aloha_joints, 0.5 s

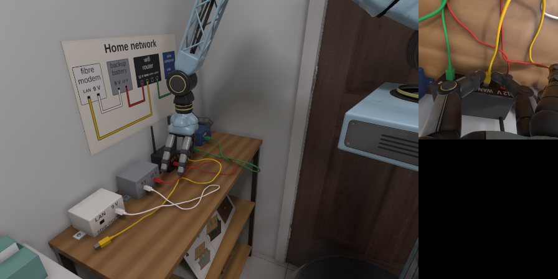R joints -17 50 4 105 -9 25 -87, 667 227 47, 2 0 -100, -43 90 -1, 9, tips 0 -17 175, 30 121 160, 0 15 177, -30 122 160. Torso joints 552. Camera 55 731 483, 63 -65 -43, -72 -69 -2
[-0.302, 0.869, 0.075, 1.834, -0.150, 0.429, -1.525, 0.06, 0.000, -0.017, 0.175, 0.030, 0.121, 0.160, 0.000, 0.015, 0.177, -0.030, 0.122, 0.160, 0.552]

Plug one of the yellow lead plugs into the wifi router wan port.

[-0.303, 0.875, 0.074, 1.816, -0.147, 0.441, -1.520, 0.00, 0.000, -0.004, 0.169, 0.030, 0.121, 0.160, 0.000, -0.006, 0.167, -0.030, 0.122, 0.159, 0.552]
